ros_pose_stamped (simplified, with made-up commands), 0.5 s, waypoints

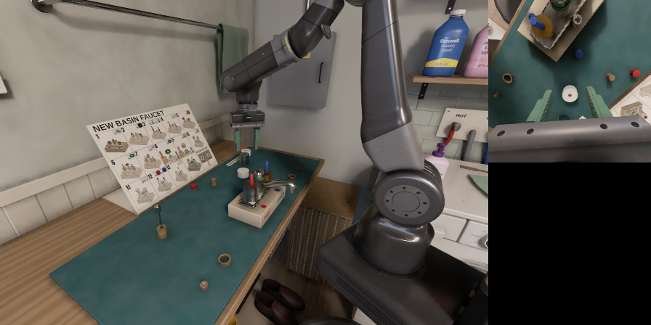R 520 107 161, 0 1 -100, 33 94 1, 55. Base. Camera -89 521 441, 76 -50 -42, -55 -83 0
pose: {position: {x: 0.5198, y: 0.1066, z: 0.1614}, orientation: {x: -0.168, y: -0.986, z: -0.005, w: 0.002}}
gripper: {position: 0.0549}
base: {forward: 0.0000, left: 0.0000, turn_left: 0.000}

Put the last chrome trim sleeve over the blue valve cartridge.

pose: {position: {x: 0.6719, y: 0.0186, z: 0.1061}, orientation: {x: -0.168, y: -0.986, z: -0.003, w: 0.000}}
